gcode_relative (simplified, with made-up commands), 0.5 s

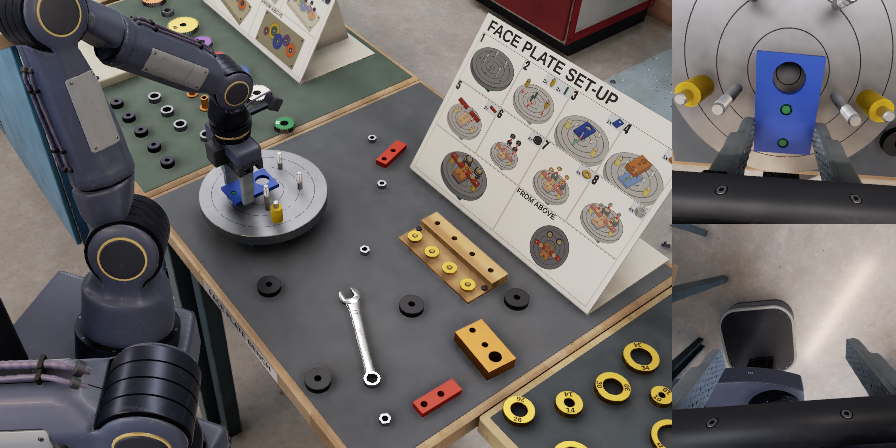R 398 -198 310, 0 0 -100, 0 -100 0, 110. L 100 464 89, 0 0 -100, 83 -56 0, 51. Base. Camera 650 -456 1046, -26 66 -70, 93 36 -1

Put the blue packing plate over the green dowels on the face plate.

T2 G91 G1 X0.5 Y-0.6 Z-15.0 A0.0 B0.0 C0.0 S41.3
